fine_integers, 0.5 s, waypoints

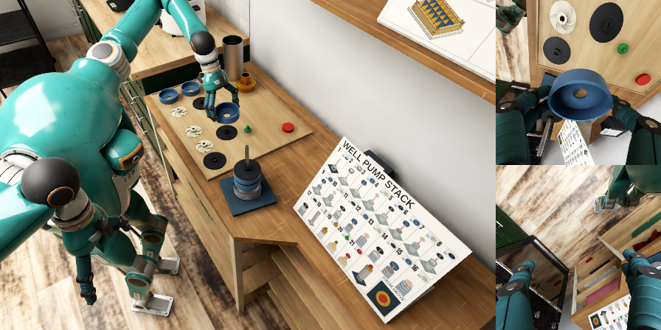R 254 -359 1135, 0 -1 -100, 0 100 -1, 126, tips 0 -75 146, 12 74 147, -12 74 147. L 389 255 1006, 28 -21 -94, 61 79 0, 81, tips 0 52 145, 12 -46 146, -12 -46 147. Base. Camera 558 -613 1730, -7 66 -75, 99 10 -1
25382,-35942,113529,43,31407,-114,12610,0,-7488,14559,1151,7363,14674,-1151,7363,14674,38871,25453,100640,9047,26492,-1557,8055,0,5157,14544,1151,-4632,14616,-1152,-4584,14660,0,0,0

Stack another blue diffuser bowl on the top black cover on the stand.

25385,-35967,113509,43,31408,-97,12610,0,-7487,14559,1152,7360,14675,-1151,7360,14675,45599,11295,107542,8703,26597,-1546,6582,0,3630,14487,1152,-3523,14538,-1151,-3386,14571,-9,7,1
